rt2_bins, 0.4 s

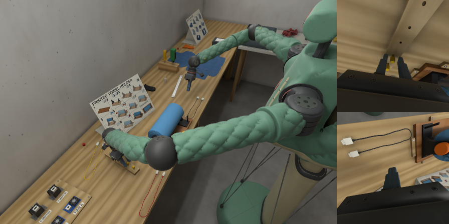R 712 -274 124, 0 42 -91, -1 91 42, 0. L 811 436 42, -34 0 -94, -1 -100 0, 28. Base. Camera 272 1005 1098, 32 -67 -67, -90 -43 -1

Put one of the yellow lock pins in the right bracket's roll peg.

0 128 128 128 128 128 128 255 128 128 128 128 128 128 255 128 128 128
